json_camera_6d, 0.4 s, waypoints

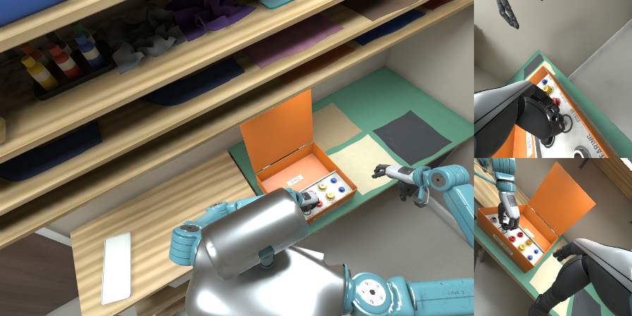R 536 100 938, 16 54 83, -55 -65 53, 96, tips 15 -12 123, 21 106 124, 4 106 125. L 297 210 1112, 16 54 83, -87 48 -14, 19, tips 15 -29 124, 21 -62 125, 4 -64 125. Base. Camera 1178, -16 -54 -83
{"right": {"position": [0.536, 0.100, 0.938], "rotation": [-0.823, 0.534, -0.194, -0.547, -0.650, 0.527], "gripper": 0.096, "thumb": [0.015, -0.012, 0.123], "index": [0.021, 0.106, 0.124], "middle": [0.004, 0.106, 0.125]}, "left": {"position": [0.297, 0.210, 1.112], "rotation": [0.472, 0.696, -0.540, -0.867, 0.478, -0.142], "gripper": 0.019, "thumb": [0.015, -0.029, 0.124], "index": [0.021, -0.062, 0.125], "middle": [0.004, -0.064, 0.125]}, "base": [0.000, 0.000, 0.000]}

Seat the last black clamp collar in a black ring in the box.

{"right": {"position": [0.536, 0.100, 0.937], "rotation": [-0.824, 0.533, -0.192, -0.545, -0.653, 0.526], "gripper": 0.096, "thumb": [0.015, -0.012, 0.123], "index": [0.021, 0.106, 0.124], "middle": [0.004, 0.106, 0.125]}, "left": {"position": [0.296, 0.211, 1.114], "rotation": [0.472, 0.696, -0.541, -0.866, 0.479, -0.140], "gripper": 0.004, "thumb": [0.016, -0.042, 0.120], "index": [0.021, -0.056, 0.123], "middle": [0.005, -0.057, 0.122]}, "base": [0.000, 0.000, 0.000]}
